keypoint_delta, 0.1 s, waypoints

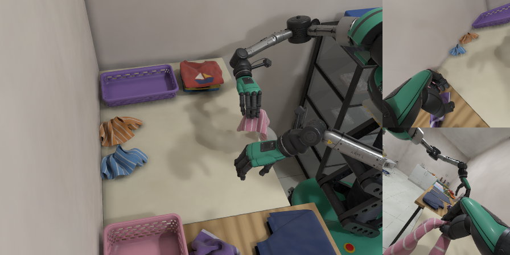R 224 860 956, 11 84 -54, 14 -55 -82, 0, tips 15 33 125, 21 48 125, 3 48 126, -12 47 122, -28 49 110. L 173 801 658, -9 100 2, 98 9 -15, 36, tips 15 -21 124, 21 -72 125, 4 -72 125, -13 -73 122, -28 -75 109. Base. Camera 1772, 0 69 72, 100 0 0

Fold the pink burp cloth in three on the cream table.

R494501498517498500521497501t501514496i499493498m501496498r500501500l500500500 L499496494496500501505501500t500500500i500501500m500500500r500499500l500500500 B500500500
